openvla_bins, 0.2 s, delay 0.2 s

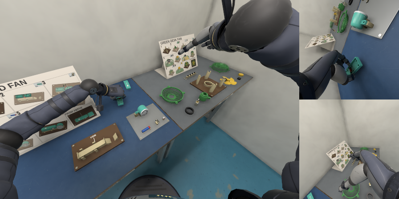R 154 -201 366, -42 -5 91, 74 -59 31, 96, tips 15 -12 123, 21 106 124, 4 106 125, -13 107 122, -28 104 102. L -198 -7 655, -16 32 94, -94 25 -24, 16, tips 15 -25 124, 15 -68 125, 7 -44 65, -9 -41 57, -21 -40 52. Base. Camera 504, 0 -70 -72

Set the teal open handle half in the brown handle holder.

128 128 128 128 128 128 255 128 128 128 128 128 128 128 128 128 128 128 128 128 128 128 123 144 109 129 147 148 4 128 128 128 128 128 128 128 128 128 128 128 128 127 127 127 128 128 128
